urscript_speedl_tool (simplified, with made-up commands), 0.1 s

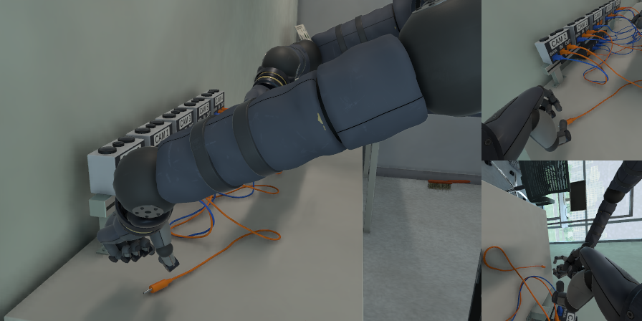R -5 245 766, -63 73 -27, 27 -12 -96, 12, tips 18 28 106, 17 66 108, 7 44 74, -10 40 66, -22 39 59. L -115 346 598, 22 94 27, 70 5 -71, 9, tips 17 -30 106, 18 -64 108, 6 -43 74, -10 -40 66, -22 -39 60. Base. Camera 397, 0 31 95, 100 -1 0

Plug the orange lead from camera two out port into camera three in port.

right: speedl(in_tool([0.025, 0.018, -0.012, -0.24, 0.02, -0.13]), a=5)
right: rq_move(224)
right: set_thumb([0.000, 0.000, 0.000])
right: set_index([0.000, 0.000, 0.000])
right: set_middle([0.000, 0.000, 0.000])
right: set_ring([0.000, 0.000, 0.000])
right: set_little([0.000, 0.000, 0.000])
left: speedl(in_tool([-0.034, -0.007, 0.071, 0.03, -0.03, -0.07]), a=5)
left: rq_move(233)
left: set_thumb([0.000, 0.000, 0.000])
left: set_index([0.000, 0.000, 0.000])
left: set_middle([0.000, 0.000, 0.000])
left: set_ring([0.000, 0.000, 0.000])
left: set_little([0.000, 0.000, 0.000])
set_base([0.000, 0.000, 0.00])
